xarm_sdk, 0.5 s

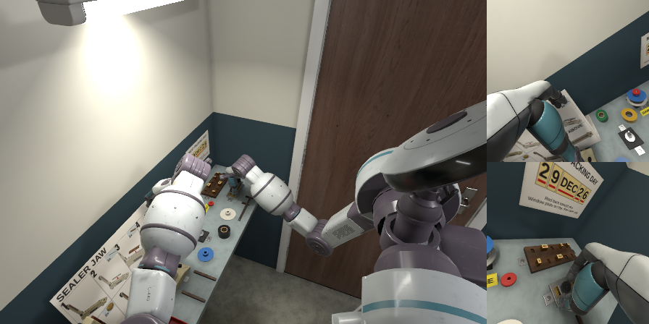R 624 -512 916, 0 0 -100, 59 -81 0, 18, tips 21 30 153, 23 85 154, 9 53 86. L 687 -95 1151, 0 0 -100, -100 0 0, 119, tips 21 14 152, 30 -130 154, 6 -130 154. Base. Camera 224 475 1884, 26 -75 -60, -94 -34 1
right.set_servo_cartesian([623.8, -511.7, 915.6, 179.8, -0.1, 36.3])
right.set_gripper_position(132)
right.move_thumb(21.2, 30.5, 152.7)
right.move_index(22.6, 85.2, 154.4)
right.move_middle(8.6, 53.5, 85.6)
left.set_servo_cartesian([686.6, -95.4, 1150.6, 180.0, 0.0, -90.0])
left.set_gripper_position(850)
left.move_thumb(21.4, 13.5, 151.9)
left.move_index(30.0, -129.6, 153.6)
left.move_middle(5.8, -130.1, 154.5)
base.move(0.0, 0.0, 0.0)

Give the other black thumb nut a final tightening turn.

right.set_servo_cartesian([618.5, -507.7, 957.6, 179.9, 0.3, 35.8])
right.set_gripper_position(135)
right.move_thumb(20.9, 30.5, 152.7)
right.move_index(22.5, 85.6, 154.3)
right.move_middle(8.6, 54.2, 92.0)
left.set_servo_cartesian([686.7, -95.6, 1150.6, 180.0, 0.0, -90.0])
